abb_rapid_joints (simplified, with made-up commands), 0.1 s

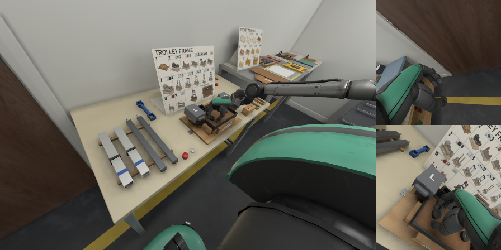R joints 55 123 -67 119 114 -25 -16, 389 -496 826, 0 0 -100, 100 9 0, 25, tips 15 27 125, 23 67 126, 6 67 126, -10 40 66, -21 39 59. L joints -34 61 72 127 65 -86 33, 391 497 929, 0 0 -100, -90 -44 0, 31, tips 15 -24 125, 24 -70 125, 6 -70 125, -10 -40 66, -21 -39 60. Torso joints 157. Base. Head -42 34. Camera 169 -60 1199, 46 -55 -69, -65 -74 16
T_ROB_R: MoveAbsJ [55.1,122.9,-67.0,118.8,114.2,-25.1,-15.7], v10, fine, tool0;
T_ROB_R: g_MoveTo 25.1;
T_ROB_R: Set_thumb [15.1,27.1,124.6];
T_ROB_R: Set_index [23.5,67.4,125.8];
T_ROB_R: Set_middle [6.0,66.9,125.8];
T_ROB_R: Set_ring [-9.6,39.9,65.7];
T_ROB_R: Set_little [-21.3,39.2,59.2];
T_ROB_L: MoveAbsJ [-34.3,60.9,71.6,127.4,64.8,-86.1,32.6], v10, fine, tool0;
T_ROB_L: g_MoveTo 31.0;
T_ROB_L: Set_thumb [15.3,-23.8,124.5];
T_ROB_L: Set_index [23.7,-69.8,125.1];
T_ROB_L: Set_middle [6.0,-69.8,124.9];
T_ROB_L: Set_ring [-9.5,-40.3,66.3];
T_ROB_L: Set_little [-21.4,-38.6,60.1];
Set_torso [156.7];
Set_base [0.0,0.0,0.0];
Set_head [-42.0,34.2];

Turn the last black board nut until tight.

T_ROB_R: MoveAbsJ [66.5,118.1,-73.2,113.0,124.2,-36.4,-40.0], v500, fine, tool0;
T_ROB_R: g_MoveTo 18.8;
T_ROB_R: Set_thumb [15.0,31.1,123.6];
T_ROB_R: Set_index [23.4,64.2,125.6];
T_ROB_R: Set_middle [6.0,64.9,124.8];
T_ROB_R: Set_ring [-9.6,39.9,65.5];
T_ROB_R: Set_little [-21.1,39.3,59.3];
T_ROB_L: g_MoveTo 30.8;
T_ROB_L: Set_thumb [15.4,-23.5,124.6];
T_ROB_L: Set_index [23.7,-70.5,124.8];
T_ROB_L: Set_middle [6.4,-69.9,124.9];
T_ROB_L: Set_ring [-9.5,-40.3,66.5];
T_ROB_L: Set_little [-21.1,-38.6,59.8];
Set_base [0.1,0.0,0.0];
